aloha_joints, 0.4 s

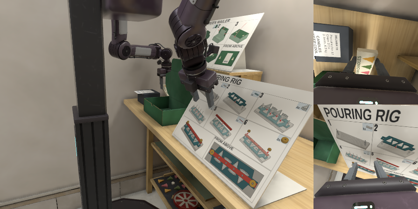R joints -38 88 -48 137 30 -28 -125, 231 -226 188, 50 25 -83, 30 -95 -11, 50. L joints -2 9 28 89 -64 -82 -53, 405 385 107, 6 6 -100, 100 2 6, 55. Torso joints 933. Base. Camera -178 -745 357, 40 87 -28, 91 -41 3
[-0.031, 0.154, 0.485, 1.550, -1.108, -1.432, -0.919, 0.50, -0.656, 1.542, -0.842, 2.389, 0.516, -0.489, -2.183, 0.45, 0.933, 0.000, 0.000, 0.000]

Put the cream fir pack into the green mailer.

[-0.289, 0.132, 0.477, 1.918, -1.135, -1.548, -0.786, 0.41, -0.655, 1.541, -0.842, 2.389, 0.514, -0.489, -2.182, 0.45, 0.933, 0.000, 0.000, 0.000]
